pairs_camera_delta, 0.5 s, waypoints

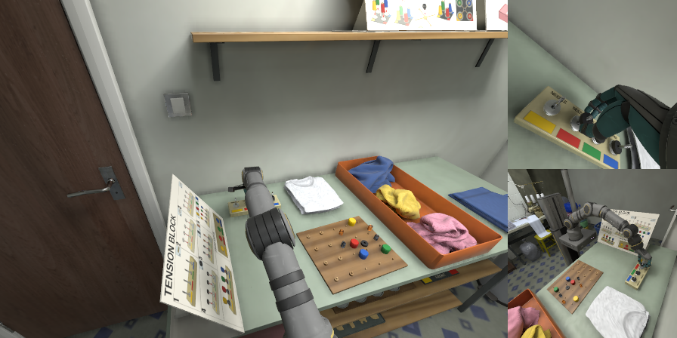R -25 122 917, 0 83 56, -6 -56 83, 19, tips 12 23 105, 20 54 105, 5 54 105. Base. Camera 1482, 0 -83 -56

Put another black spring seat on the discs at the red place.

position x=+0 y=+16 z=+11 grip=-14 thumb thumb_x=+1 thumb_y=+10 thumb_z=-2 index index_x=-1 index_y=-4 index_z=-1 middle middle_x=+0 middle_y=-6 middle_z=-2 | base forward=+0 left=+0 turn_left=+0.0
